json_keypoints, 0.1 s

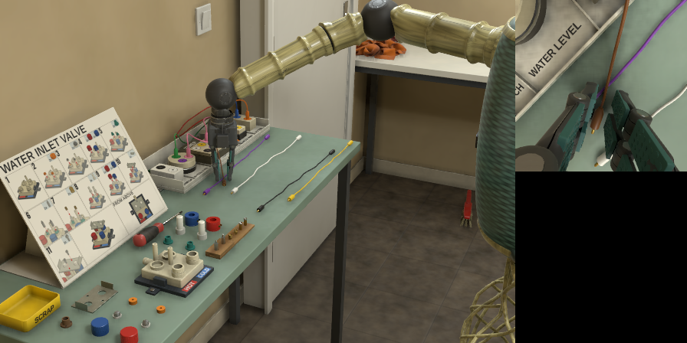R 904 -133 30, 0 0 -100, -88 -48 0, 20. Base. Camera -23 1583 906, 39 -82 -41, -90 -43 0
{"arm": {"points": [904.0, -133.2, 150.2, 921.6, -123.7, 30.2, 886.4, -143.0, 30.3]}, "base": [0.0, 0.0, 0.000]}

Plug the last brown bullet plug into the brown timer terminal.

{"arm": {"points": [903.6, -133.0, 140.8, 921.2, -123.3, 20.8, 886.1, -142.6, 20.8]}}
